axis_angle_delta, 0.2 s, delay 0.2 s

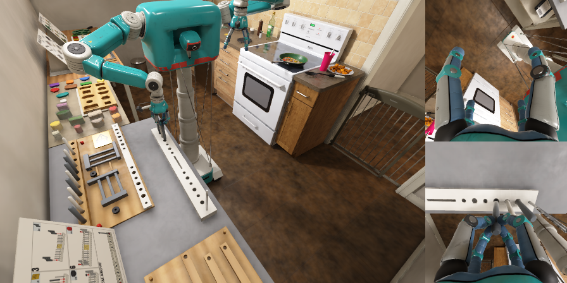R 359 -309 155, 0 -1 -100, -69 72 -1, 10, tips 0 -12 121, 12 0 121, 0 12 121, -12 0 121. L 330 151 445, 0 0 -100, 0 -100 0, 126, tips 0 73 123, 73 0 123, 0 -73 123, -73 0 123. Base. Camera 1138 -526 764, -60 41 -69, 54 84 3

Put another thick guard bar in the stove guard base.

right position: 0.0 -0.1 -2.7; rotation: -0.93 -0.37 -0.02 0.5; gripper: 0.0; thumb: 0.0 1.2 -0.6; index: -1.8 -0.1 -1.1; middle: 0.0 -1.7 -1.0; ring: 1.7 0.0 -1.0
left rotation: 0.17 0.98 0.00 0.1
base: 0.0 0.0 0.0
